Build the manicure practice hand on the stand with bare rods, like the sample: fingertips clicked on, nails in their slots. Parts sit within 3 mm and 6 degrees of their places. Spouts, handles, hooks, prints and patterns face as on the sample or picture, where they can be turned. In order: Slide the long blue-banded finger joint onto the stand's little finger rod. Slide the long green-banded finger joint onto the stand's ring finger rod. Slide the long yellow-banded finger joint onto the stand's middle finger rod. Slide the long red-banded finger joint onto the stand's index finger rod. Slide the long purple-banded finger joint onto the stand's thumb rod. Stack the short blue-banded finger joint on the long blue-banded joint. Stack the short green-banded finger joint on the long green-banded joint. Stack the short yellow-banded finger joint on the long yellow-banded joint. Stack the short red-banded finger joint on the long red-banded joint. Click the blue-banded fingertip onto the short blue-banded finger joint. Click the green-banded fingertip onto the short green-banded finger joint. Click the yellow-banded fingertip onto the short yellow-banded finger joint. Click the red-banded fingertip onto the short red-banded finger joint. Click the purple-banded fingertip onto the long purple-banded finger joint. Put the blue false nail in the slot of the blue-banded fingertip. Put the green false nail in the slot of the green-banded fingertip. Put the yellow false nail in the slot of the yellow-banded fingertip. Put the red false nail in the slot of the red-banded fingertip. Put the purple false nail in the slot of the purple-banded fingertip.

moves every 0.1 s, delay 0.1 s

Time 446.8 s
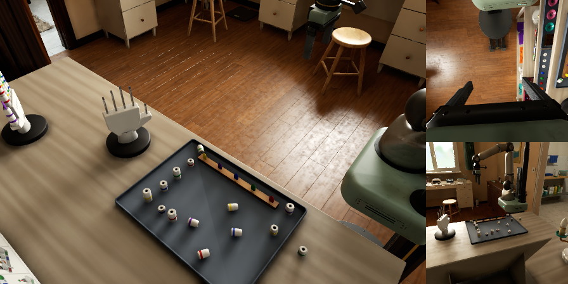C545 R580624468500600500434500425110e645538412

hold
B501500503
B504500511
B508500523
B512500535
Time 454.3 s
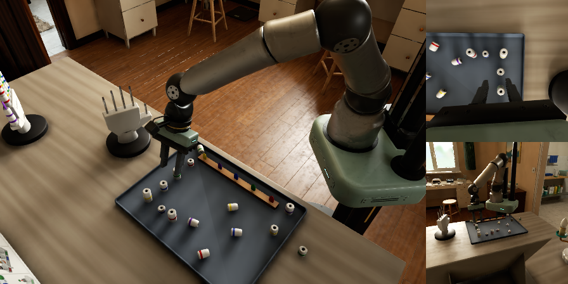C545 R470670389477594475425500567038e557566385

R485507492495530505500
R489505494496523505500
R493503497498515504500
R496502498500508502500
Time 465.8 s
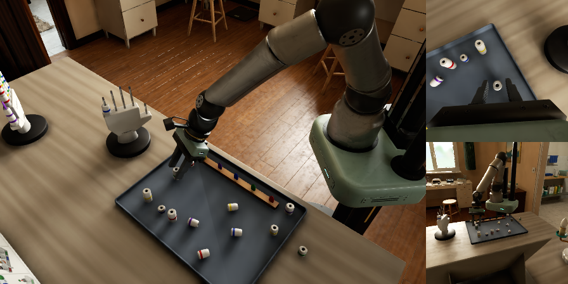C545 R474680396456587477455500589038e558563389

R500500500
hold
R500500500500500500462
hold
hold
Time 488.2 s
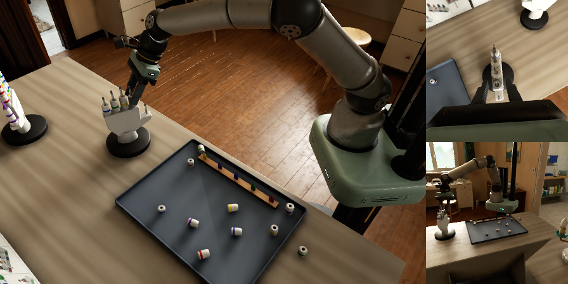C545 R441646439456587477455500589039e542568409

R501472499
R504460497500499500500e512490499
R515466490500495499500e517486497
R531487480501490498500
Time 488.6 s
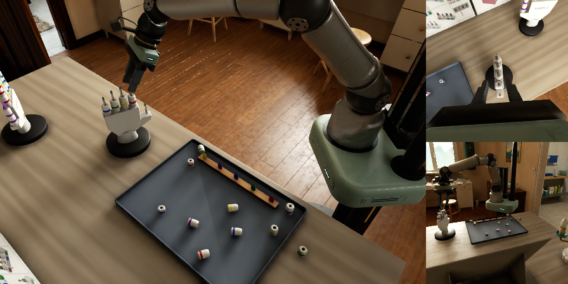C545 R444632436457587476452500588039e547563408

R541506473501486498500
R544515471501485499500
R544517472501485499500
R544517471501485498500
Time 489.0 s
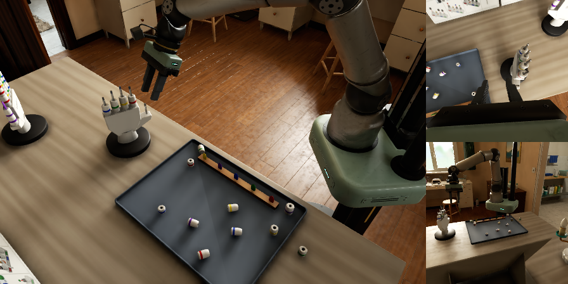C545 R462636424464588469434499575039e561554406

R544518471502485498500
R544518472502485498500e525488499
R544517472501485498500e523489500
R544517472501485498500
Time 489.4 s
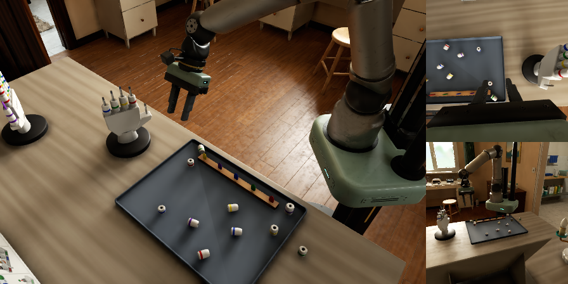C545 R484645409475590463417500556039e572548406

R544517472502485498500
R544518472502485499500
R544518472502485499500
R544517473502486499500
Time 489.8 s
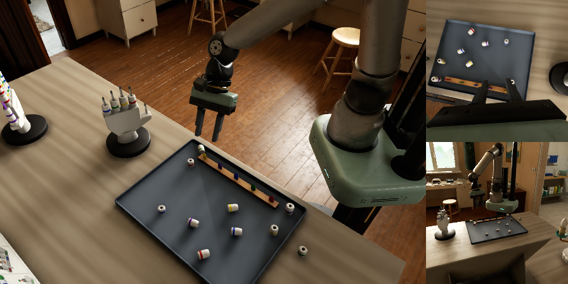C545 R501652398484591462408499538039e582544409

R544517473502486499500
R544517473502485499500
R544517473502485499500
R544517472502485499500
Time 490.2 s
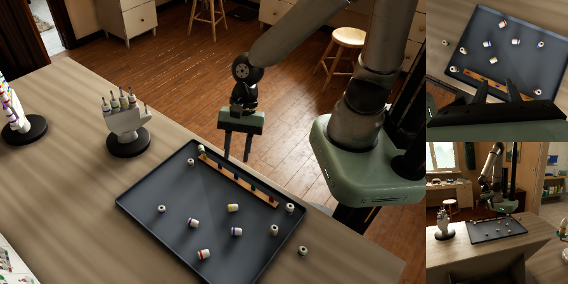C545 R521660386493592462401499516039e589542412

R543517473502485499500
R543517473501485500500
R543517473501486500500
R542516474502486500500
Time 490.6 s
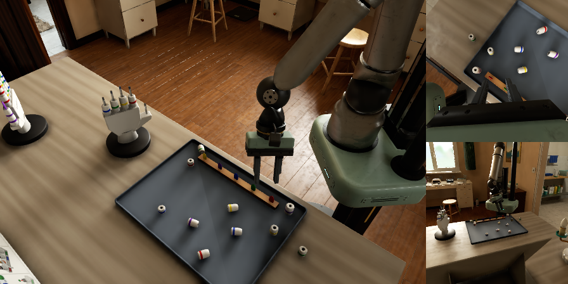C545 R542668372503593464400499491039e592541410

R536514478502488500500
R526510485501492500500e504502489
R514505492500495499500e503502492
R505502497
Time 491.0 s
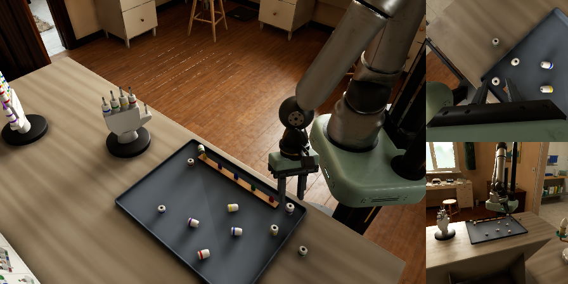C545 R552672366507594466402500480039e594542406

R500501500500500500500
R500500500
hold
hold
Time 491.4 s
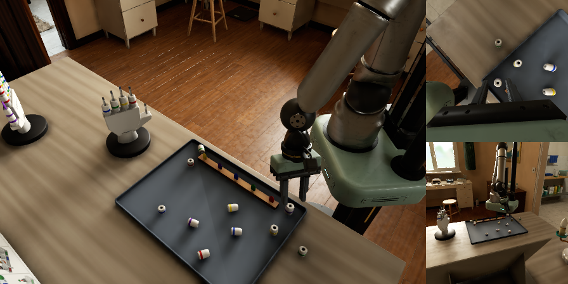C545 R552672366507594466402500480039e594542406

R499505500
R499512500
R499518500
R499520500
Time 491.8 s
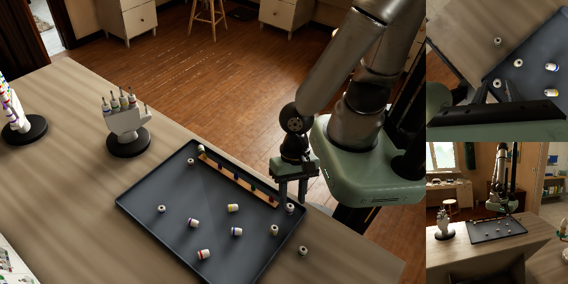C545 R551677366507594467402500480039e590544402

R500516500
R500510500
R500505500
hold
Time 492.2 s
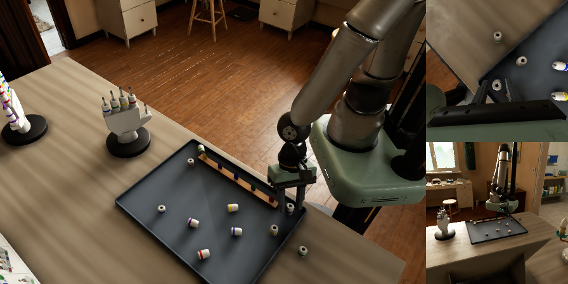C545 R551682366507594466402500480039e587546397

hold
hold
R500500500500500500462
hold
hold
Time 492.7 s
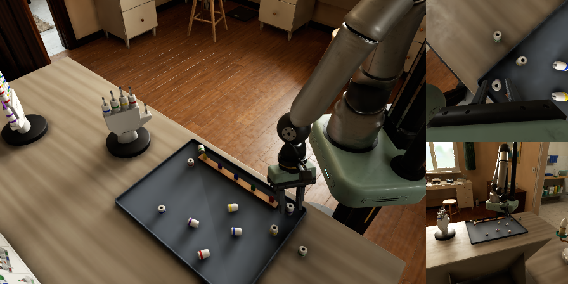C545 R551682366507594466402500480019e587546397

hold
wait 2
R500494500
R500485500
R496474503500501500500
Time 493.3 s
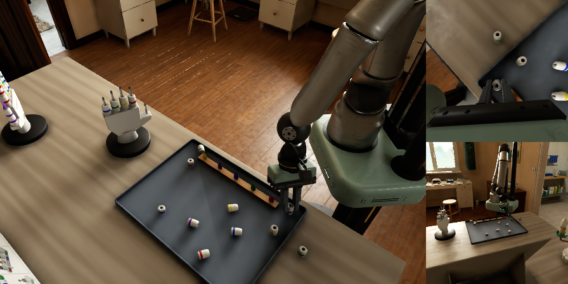C545 R551680366507594467402500480019e589545400

R488465508500504500500
R477467516500508500500
R466479525500512500500
R458488529500515500500
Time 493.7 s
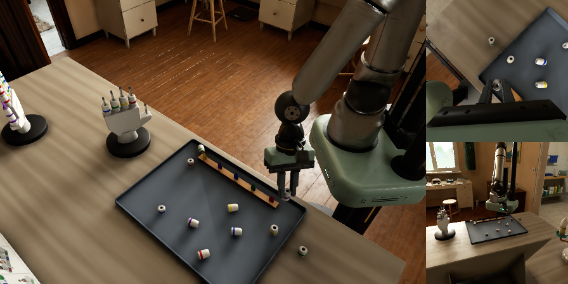C545 R544667371504594466401500489019e594541412

R456491531500516500500
R456491531500516500500
R456491530501516500500
R456491531501516500500e485505489
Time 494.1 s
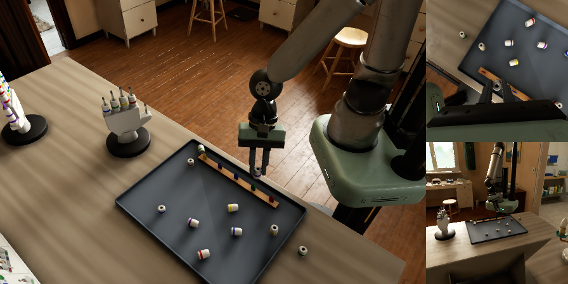C545 R525662385496594466401500513019e589542411

R456491531500516500500e483507487
R456491531500516501500
R456491531500516501500
R457491531500516500500
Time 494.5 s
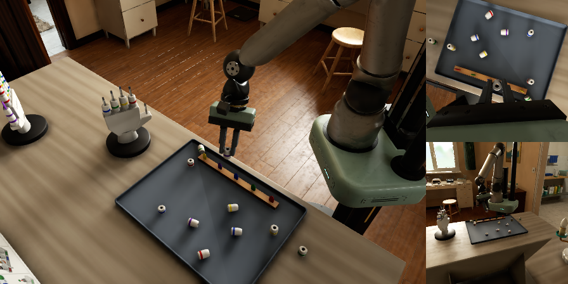C545 R506658399487594468407500537019e580545406

R456491531500516500500
R456491532500515501500
R457491532500515501500
R457491531500516500500
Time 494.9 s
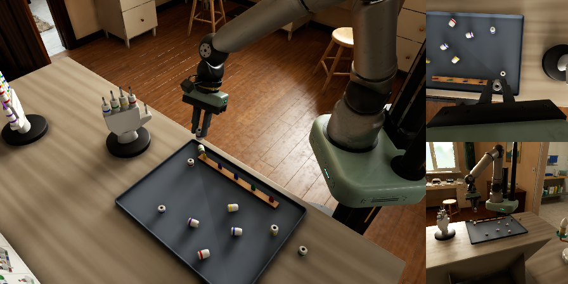C545 R484654416479594472420500560019e568551403

R457490531500516500500
R456491532500516501500
R457491532501516501500e469521498
R458491531501516500500e469523500
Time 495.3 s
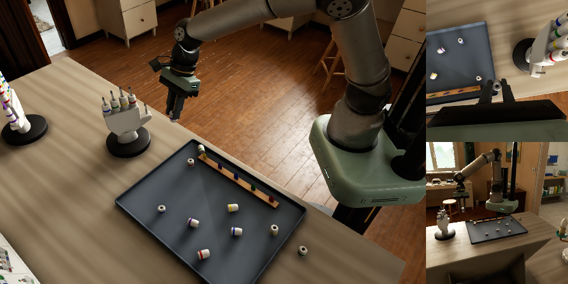C545 R467650428474594477435501576019e554560403

R459491530500515500500e470523505
R465492526500513501500
R475495518500509501500
R486497510500505501500
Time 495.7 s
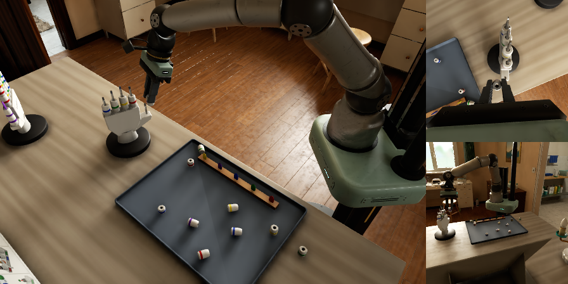C545 R451647441470594484453500588019e543568406

hold
hold
R500500499
hold
